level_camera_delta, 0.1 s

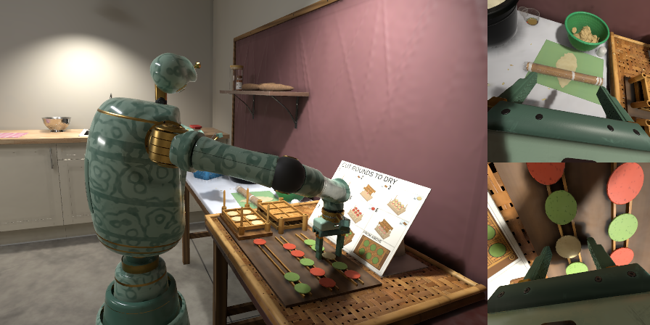R 290 505 966, -1 100 -1, -93 -1 -35, 66. L -61 359 1586, 70 64 31, 40 1 -92, 110. Base. Camera 563, 1 21 98, 100 -3 0

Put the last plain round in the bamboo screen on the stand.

R501500499500500500478 L500500500 B500500500
